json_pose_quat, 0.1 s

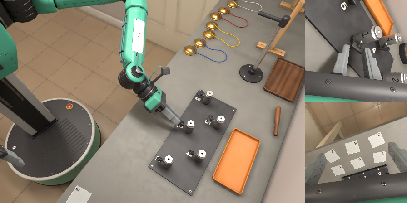R 551 -76 240, 0 0 -100, 0 100 0, 110. L 679 384 48, 84 15 -53, 50 -62 61, 24. Camera 845 105 694, -36 36 -86, 72 70 -1
{"right": {"position": [0.551, -0.076, 0.240], "rotation": [0.001, 0.000, -1.000, 0.001], "gripper": 0.110}, "left": {"position": [0.679, 0.384, 0.048], "rotation": [0.146, 0.772, 0.409, 0.465], "gripper": 0.024}}

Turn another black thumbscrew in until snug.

{"left": {"position": [0.680, 0.384, 0.048], "rotation": [0.252, 0.655, 0.577, 0.418]}}
